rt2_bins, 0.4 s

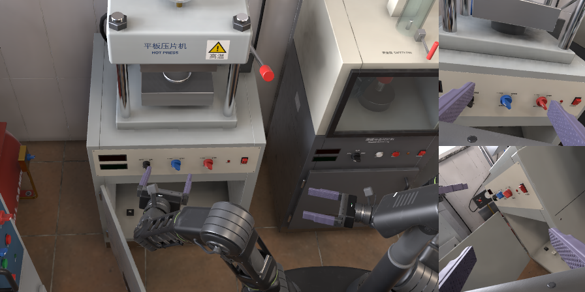R 413 -27 644, 34 93 -15, 88 -37 -31, 110. L 442 423 784, 91 -21 -36, -23 -97 -1, 110. Camera -437 462 2164, 58 -12 -81, -8 -99 8

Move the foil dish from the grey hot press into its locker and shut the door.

0 128 128 128 128 128 128 0 179 128 185 125 122 132 0
